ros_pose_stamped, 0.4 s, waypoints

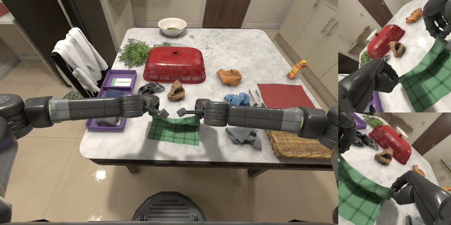R 461 -130 97, 8 -1 -100, 100 -3 8, 0, tips 16 42 123, 22 56 126, 5 56 125, -13 51 122, -27 52 110. L 479 67 97, 7 -2 -100, -95 31 -8, 0, tips 14 -45 121, 19 -57 125, 4 -54 123, -13 -52 122, -27 -53 109. Base. Head 0 52. Camera 78 0 642, 60 0 -80, 0 -100 0
right_pose: {position: {x: 0.4610, y: -0.1296, z: 0.0968}, orientation: {x: 0.717, y: 0.696, z: 0.025, w: 0.030}}
right_gripper: {position: 0.0000}
right_thumb: {thumb_x: 0.0161, thumb_y: 0.0423, thumb_z: 0.1232}
right_index: {index_x: 0.0215, index_y: 0.0564, index_z: 0.1257}
right_middle: {middle_x: 0.0046, middle_y: 0.0565, middle_z: 0.1252}
right_ring: {ring_x: -0.0126, ring_y: 0.0506, ring_z: 0.1216}
right_little: {little_x: -0.0272, little_y: 0.0522, little_z: 0.1095}
left_pose: {position: {x: 0.4792, y: 0.0668, z: 0.0968}, orientation: {x: -0.588, y: 0.808, z: -0.030, w: 0.023}}
left_gripper: {position: 0.0000}
left_thumb: {thumb_x: 0.0140, thumb_y: -0.0448, thumb_z: 0.1215}
left_index: {index_x: 0.0190, index_y: -0.0568, index_z: 0.1246}
left_middle: {middle_x: 0.0037, middle_y: -0.0536, middle_z: 0.1232}
left_ring: {ring_x: -0.0127, ring_y: -0.0518, ring_z: 0.1219}
left_little: {little_x: -0.0275, little_y: -0.0535, little_z: 0.1095}
base: {forward: 0.0000, left: 0.0000, turn_left: 0.000}
head: {pan: 0.001, tilt: 0.906}

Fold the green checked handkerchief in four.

right_pose: {position: {x: 0.4739, y: -0.1315, z: 0.1097}, orientation: {x: 0.717, y: 0.695, z: 0.035, w: 0.038}}
right_gripper: {position: 0.0003}
right_thumb: {thumb_x: 0.0194, thumb_y: 0.0703, thumb_z: 0.1090}
right_index: {index_x: 0.0196, index_y: 0.0387, index_z: 0.1183}
right_middle: {middle_x: 0.0048, middle_y: 0.0476, middle_z: 0.1212}
right_ring: {ring_x: -0.0126, ring_y: 0.0506, ring_z: 0.1217}
right_little: {little_x: -0.0270, little_y: 0.0522, little_z: 0.1095}
left_pose: {position: {x: 0.5037, y: 0.0626, z: 0.1089}, orientation: {x: -0.588, y: 0.808, z: -0.038, w: 0.032}}
left_thumb: {thumb_x: 0.0190, thumb_y: -0.0668, thumb_z: 0.1099}
left_index: {index_x: 0.0195, index_y: -0.0406, index_z: 0.1176}
left_middle: {middle_x: 0.0046, middle_y: -0.0496, middle_z: 0.1214}
left_ring: {ring_x: -0.0127, ring_y: -0.0523, ring_z: 0.1219}
left_little: {little_x: -0.0276, little_y: -0.0539, little_z: 0.1095}
head: {pan: -0.001, tilt: 0.904}
